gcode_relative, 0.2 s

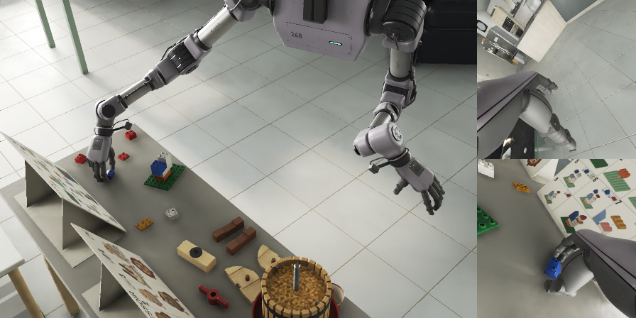R 449 -607 15, 0 0 -100, 96 27 0, 48, tips 15 15 124, 23 78 125, 5 78 125, -11 40 66, -27 38 60. L 203 379 111, -18 7 -98, -23 -97 -3, 96, tips 15 12 123, 26 -105 124, 5 -106 125, -16 -106 122, -40 -102 103. Base. Camera 1364 515 1212, -64 -41 -65, -50 87 -5

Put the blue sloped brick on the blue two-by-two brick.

T1 G91 G1 X0.0 Y0.0 Z0.0 A0.0 B0.0 C0.0 S45.2
T1 M100 (thumb) -0.6 1.7 -0.1
T1 M100 (middle) 0.0 -1.7 -0.1
